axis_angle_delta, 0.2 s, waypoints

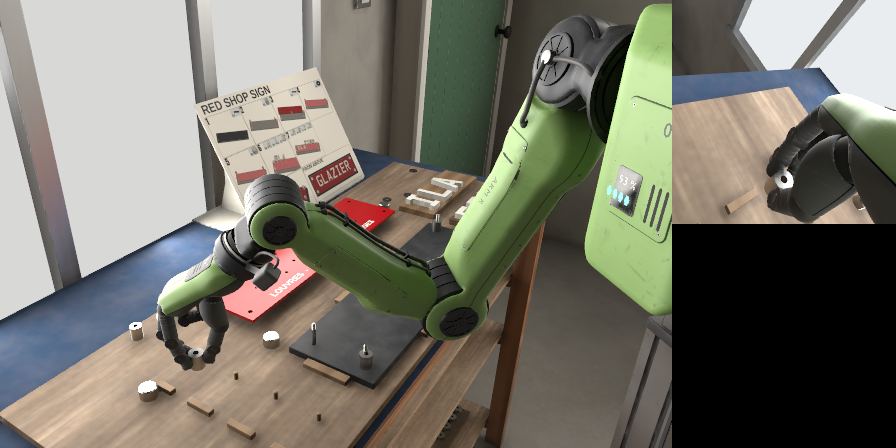R 525 -221 97, 1 -1 -100, 97 -25 1, 10, tips 14 33 124, 25 57 126, 6 58 125, -10 42 56. Base. Camera 498 387 579, -22 -86 -45, -97 24 1

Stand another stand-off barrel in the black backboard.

position: -4.5 3.4 -0.1; rotation: 0.02 0.07 1.00 6.5; gripper: 0.0; thumb: 0.4 1.3 -0.4; index: -0.2 -0.9 -0.3; middle: 0.0 -0.5 -0.2; ring: 0.0 0.1 -0.1
base: 0.0 0.0 0.0
